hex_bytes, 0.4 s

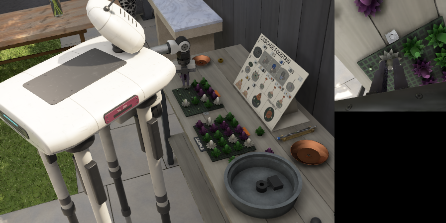R -13 1090 1688, 0 100 0, 100 0 -1, 12. Base. Camera 1959, -6 60 80, 99 10 0

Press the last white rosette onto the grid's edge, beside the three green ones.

8027FA7807F97F77FEB9D800800800
